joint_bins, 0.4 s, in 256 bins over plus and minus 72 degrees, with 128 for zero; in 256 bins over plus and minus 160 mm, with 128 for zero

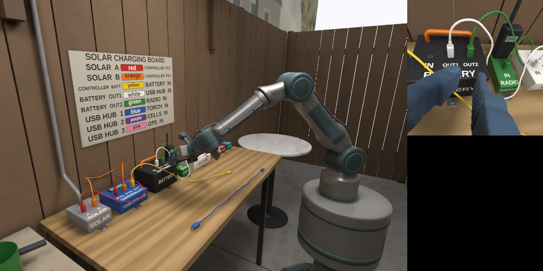R joints -55 36 89 -74 49 -64, 584 471 127, 82 -8 -56, -15 -98 -8, 22. Torso joints 26. Base. Camera -155 1108 513, 65 -71 -27, -74 -67 0

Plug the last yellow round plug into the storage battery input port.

139 112 146 154 121 119 61 128 128 128 128
